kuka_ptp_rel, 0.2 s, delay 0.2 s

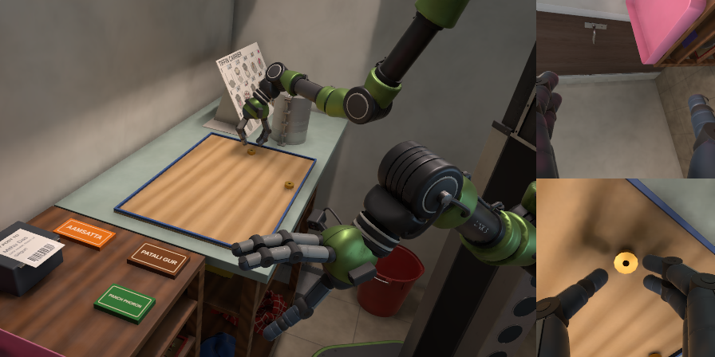R joints 59 16 76 38 -78 107, 400 -623 57, 0 0 -100, -98 -17 0, 35, tips 0 -27 146, 12 25 147, -12 25 147. L joints 11 -6 129 0 -92 0, 565 316 294, 92 19 -34, -33 -6 -94, 126, tips 0 75 145, 12 -74 147, -12 -74 147. Torso joints 718. Base. Camera 672 670 663, -22 -84 -49, -97 19 12

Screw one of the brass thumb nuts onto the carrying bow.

R: PTP_REL {A1 0.14, A2 0.71, A3 -3.07, A4 0.64, A5 0.56, A6 -3.09}
R: GRIP(34.6)
